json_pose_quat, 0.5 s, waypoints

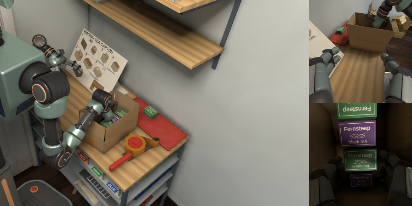R 397 -256 74, 24 -2 -97, -11 -99 0, 89, tips 0 -53 145, 12 52 147, -12 52 146. L 444 26 223, 8 -86 -50, -100 -9 0, 99, tips 0 59 146, 12 -58 147, -12 -58 147. Base. Camera -431 -835 1178, 69 29 -67, 51 -84 16
{"right": {"position": [0.397, -0.256, 0.074], "rotation": [0.005, 0.991, -0.055, 0.121], "gripper": 0.089, "thumb": [0.000, -0.053, 0.145], "index": [0.012, 0.052, 0.147], "middle": [-0.012, 0.052, 0.146]}, "left": {"position": [0.444, 0.026, 0.223], "rotation": [0.337, 0.637, -0.585, 0.371], "gripper": 0.099, "thumb": [0.000, 0.059, 0.146], "index": [0.012, -0.058, 0.147], "middle": [-0.012, -0.058, 0.147]}, "base": [0.000, 0.000, 0.000]}

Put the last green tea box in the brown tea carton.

{"right": {"position": [0.409, -0.258, 0.139], "rotation": [0.012, 0.979, -0.054, 0.196], "gripper": 0.090, "thumb": [0.000, -0.054, 0.145], "index": [0.012, 0.053, 0.146], "middle": [-0.012, 0.053, 0.146]}, "left": {"position": [0.444, 0.026, 0.224], "rotation": [0.338, 0.637, -0.585, 0.371], "gripper": 0.100, "thumb": [0.000, 0.060, 0.145]}}
